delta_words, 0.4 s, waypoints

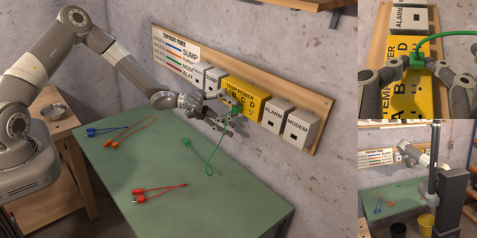R 193 528 835, 96 3 -27, -2 100 2, 19, tips 0 -23 175, 30 94 176, 0 19 178, -30 95 177. Camera 887, 0 57 83, 100 1 0

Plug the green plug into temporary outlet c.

R right 8 up 1 away 5 tipaway 0 close 15t500521491i500500500m500467483r500500500
